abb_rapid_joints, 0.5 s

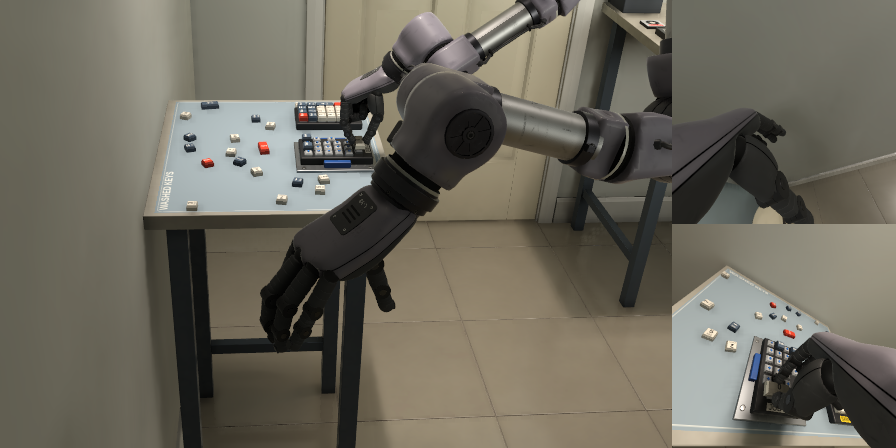R joints -48 -3 108 -40 -34 62, 171 -308 53, 0 0 -100, 81 -58 0, 3, tips 14 34 124, 21 59 126, 5 45 63, -12 43 56, -28 40 51. L joints 1 25 109 21 -71 8, 487 386 214, 0 0 -100, -100 0 0, 96, tips 15 12 123, 26 -105 124, 5 -106 125, -16 -106 122, -40 -102 103. Torso joints 627. Base. Camera 724 992 700, -32 -80 -51, -94 35 4
T_ROB_R: MoveAbsJ [-47.7,-2.6,107.7,-39.9,-33.9,61.5], vmax, fine, tool0;
T_ROB_R: g_MoveTo 3.1;
T_ROB_R: Set_thumb [14.3,34.0,124.2];
T_ROB_R: Set_index [21.5,59.0,125.8];
T_ROB_R: Set_middle [5.0,45.4,62.7];
T_ROB_R: Set_ring [-11.8,43.2,55.5];
T_ROB_R: Set_little [-27.6,39.6,50.9];
T_ROB_L: MoveAbsJ [0.6,25.0,108.5,21.2,-70.7,8.2], vmax, fine, tool0;
T_ROB_L: g_MoveTo 96.0;
T_ROB_L: Set_thumb [15.0,12.0,123.1];
T_ROB_L: Set_index [25.9,-105.4,124.4];
T_ROB_L: Set_middle [5.0,-106.2,125.3];
T_ROB_L: Set_ring [-16.1,-106.3,121.7];
T_ROB_L: Set_little [-39.7,-102.0,103.2];
Set_torso [627.0];
Set_base [0.0,0.0,0.0];

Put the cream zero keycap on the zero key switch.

T_ROB_R: MoveAbsJ [-46.8,-2.7,105.3,-41.7,-33.3,64.2], vmax, fine, tool0;
T_ROB_R: g_MoveTo 5.8;
T_ROB_R: Set_thumb [14.2,31.9,123.6];
T_ROB_R: Set_index [21.6,61.1,126.1];
T_ROB_R: Set_ring [-11.6,43.2,55.5];
T_ROB_R: Set_little [-27.4,39.7,50.8];
Set_base [-0.1,-0.1,0.0];
